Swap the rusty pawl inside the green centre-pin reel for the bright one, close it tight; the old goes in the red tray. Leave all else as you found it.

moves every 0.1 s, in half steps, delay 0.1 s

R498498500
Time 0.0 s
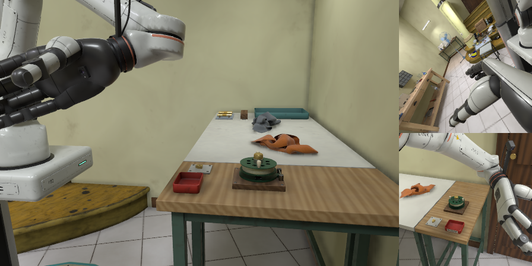C514 R430507342469528409409517537136t521485675i530648677m506649678r482650673l460647646e399443432

B502503500
B508511500
B516521500
B523530499
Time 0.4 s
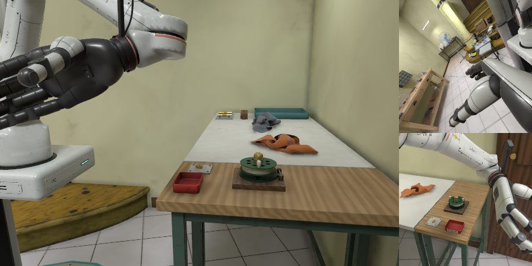C514 R433507345469528409409517537136t521485675i530648677m506649678r482650673l460647646e403443436

B528538499
B533545499
B536548500
B537549500
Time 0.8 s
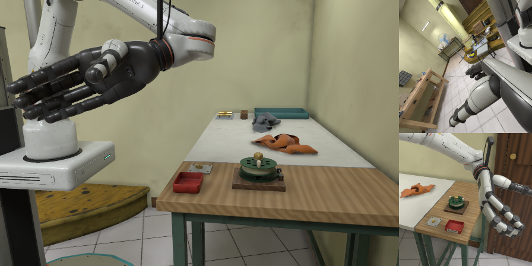C514 R450507362469528409409517537136t521485675i530648677m506649678r482650673l460647646e419443452

B536548499
B534545499
B529539499
B524532500
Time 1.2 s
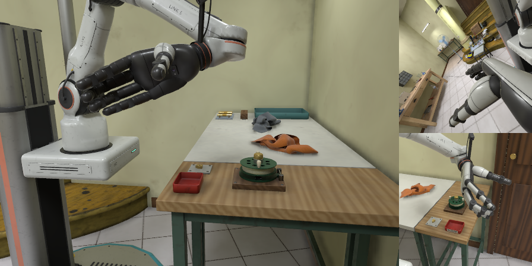C514 R468507380468528409409517537136t521484675i530648677m506649678r482650673l460647646e437443470

B517523500
B509513500
R495500497
hold
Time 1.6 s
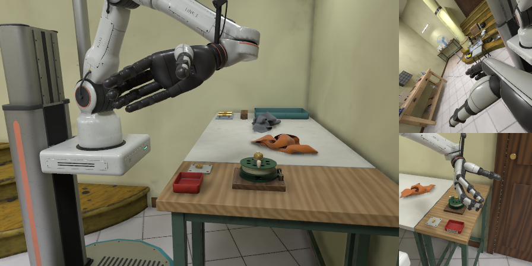C514 R473507386468528409409517538136t521484675i530648677m506649678r482650673l460647646e442443476

hold
hold
hold
hold
hold
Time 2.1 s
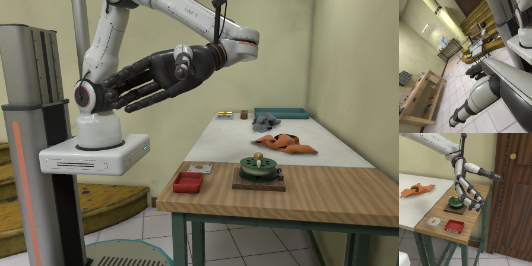C514 R473507385468528409409517537136t521484675i530648677m506649678r482650673l460647646e442443475

Rr500499500
Ri502500500m501500500r500474501l501492504
Ri503500500m502500500r501432485l504456508
Ri503500500m503500500r503412443l509416484
Rr503439428l509419444
Rr502476444l507456433
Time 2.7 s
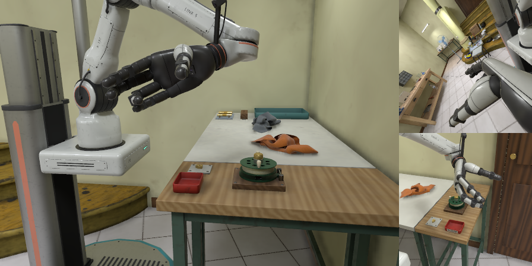C514 R473507385468528409409517537136t521484675i533648677m508649678r484565637l465578645e442443475

Rr501497478l501494458
Rr501499496l500501488
R500500502502500498500t500502501i500495501m500498500r500501494l500501495
R515506518518498489500t500507501i500489501m500492500r500501494
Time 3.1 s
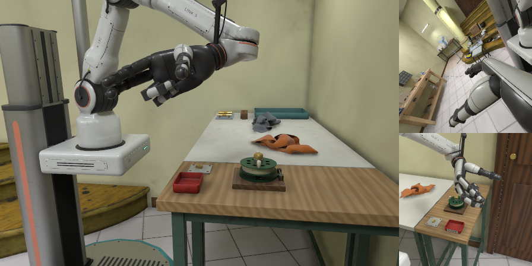C514 R473507385468528410409517537136t521484675i533648677m509649678r486556600l470555589e442443476

R534512535538494475500t500512502i500486501m500488500
R547518547552492463500t500514501i501489500m500488500
R556524555562490457500i501489500m500488500
R565530562552492463500i500489500m500488500
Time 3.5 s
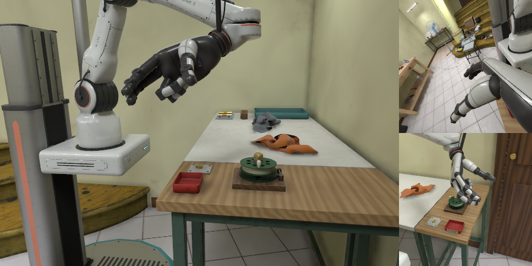C514 R482513394481559422412525540114t522499679i534632678m509636678r486557594l469556584e437441479

R570534565538496471500t500503498i500489500m500488500
R572540567521498482500t500508500i500489500m500488500
R573542569507500491500t500511500i500489500m500488500
R573544573501502496500t500512500i500489500m500488500
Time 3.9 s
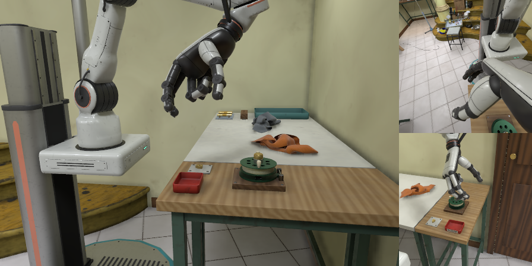C514 R499522409495577437416531545093t522505677i534618678m509621678r486557594l469556584e442443479

R575544572503504495500t500510500i500488500m500488500
R573542569512502488500t500510500i500488500m500488500
R568540565523498480500t500511500i500487500m500488500
R563538560541494469500t500510500i500494500m500488500
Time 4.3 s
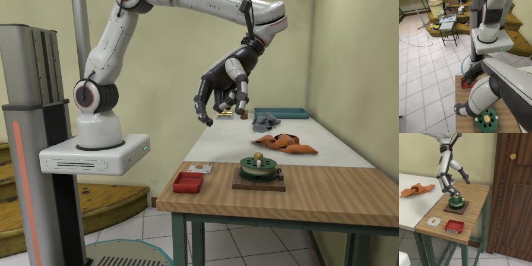C514 R516531424498581441420533549064t522519677i534603678m509605678r486557594l469556584e452447480

R558536553560492457500t500511500i500494500m500495500
R550530546563492455500t500511500m500495500
R543524537554492460500t500511500m500498500
R526516522534494474500t500507499i499495499m500494499r500500499l501500499
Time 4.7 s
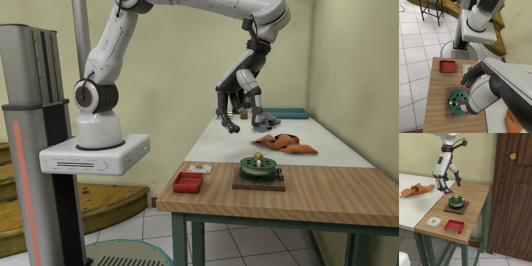C514 R531540437524594476427534559042t521532677i534595678m509596678r486557594l469556584e449447476

R508504509t500501500i500500499m500499500r500501500l501500500
R498498502t500501500i500501500
hold
Rm500501500
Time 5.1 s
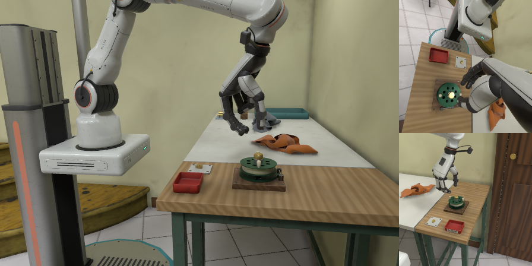C514 R534541440532594486429534561037t521536677i534595678m509594678r486557594l470556584e448446475

hold
R496500501
R494500501
hold
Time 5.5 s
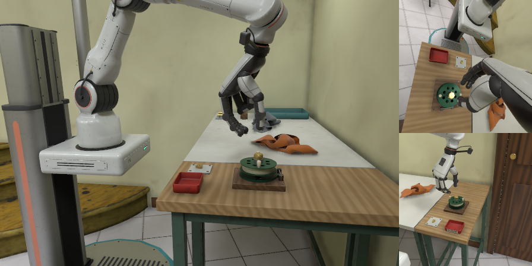C514 R533542440532594486428534561037t522537677i534595678m509595678r486557594l470556584e448446475

hold
hold
R509512490510516512500t500505500i500496500m500496500
R519530482520536525500t500510498i500495499m500496499r500500498l500500499
R528546475523544530500t500502500i500498500m500498500r500499500l500500501
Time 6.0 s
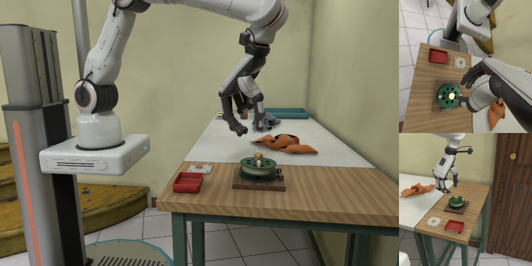C514 R534543439525596489432526569032t522540677i534593678m509593678r486557594l470556584e456452470

R529548477521544531500t500506499i500496499m500497499r500500499l500500499
R519548482515536526500t500497501i500500501m500500501r500500501l500500501
R512548488509526517500t500505499i500497499m500497499r500500499l500500499
R505530493503514508500t500497501i500501501m500501501r500500501l500500501
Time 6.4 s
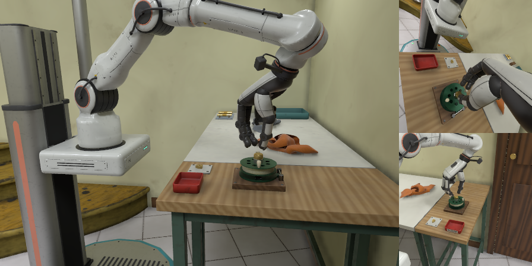C514 R538554435502600499453502588025t522544676i534590678m509591678r486557594l470556584e470470458

R500510498i500501500
hold
R498498502500500498500
Rt500503500i500497500m500497500
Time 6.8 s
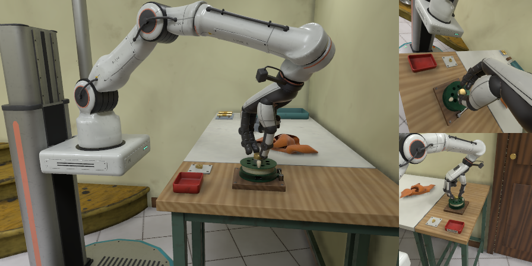C514 R538557434500600500456500590028t522542677i534591678m509591678r486557594l469556585e470471458

R500506502t500506500i500495500m500494500
R500512502500500498500i500495500
R498514502t500501500i500495500m500494500
R496508503500498500500i500495500m500494500
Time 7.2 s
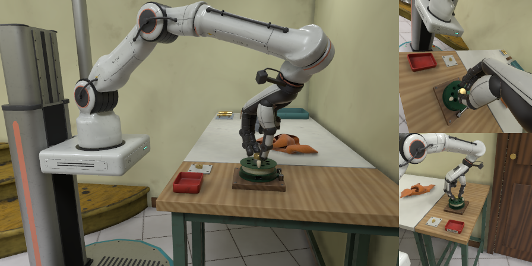C514 R539559434500600500456500590020t522545677i534586678m509585678r486557594l469556585e470471458

R498504502500496500500i500495500m500494500
Ri500494500m500499500
R498500500500498500500t500508498i499497499m500497498r500500499
R498498500500496500500t501523493i498492496m500491495r500500496l501500497
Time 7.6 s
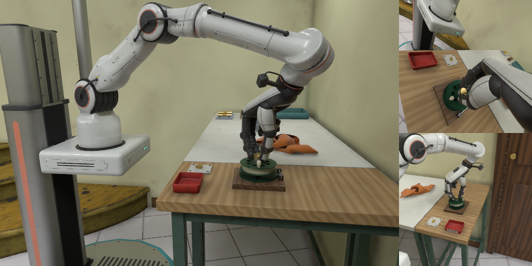C514 R539560435500600500455500589017t522543677i534582679m509582679r486557594l469556585e471472458

R498498500500494500500t503535487i497486493m499484492l501501496
R498498502500490500500t502529490i498487495m499487494r500500496
R496498503500472500500t503532489i497486495m499486493r500500496l501501496
R496496503500452500500t503535487i497484494m499484492r500500496
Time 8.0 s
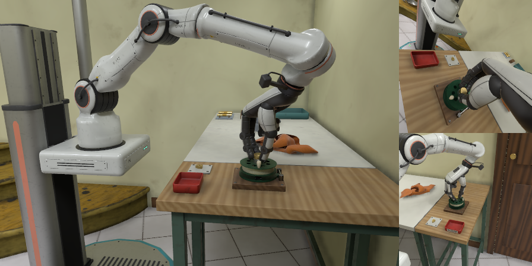C514 R539560434501600500448500585014t522546677i534581677m508580678r486557590l470557581e472473458

R496498501500436500500t503539484i496482493m499484491r500501496l501501497
R496498501498426502500t500538485m499484492r500501496l500501497
R494496501498414502500t497538485r500501496l500501497
R494496499498404502500t495537485m500486493r499501496l500501497
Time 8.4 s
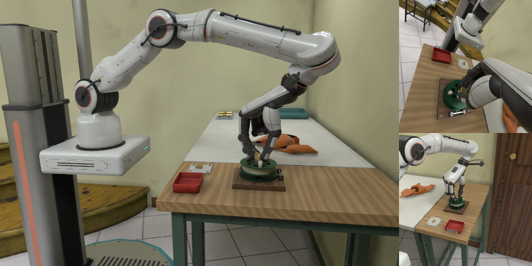C514 R539560435501600501413501549011t529547676i534583678m507577677r486558585l470558577e476475465

R494496499496400503500
R496496499496398501500t495537485r499501497l500501497
R496498499498398500500
R496498499498398500500r500502498
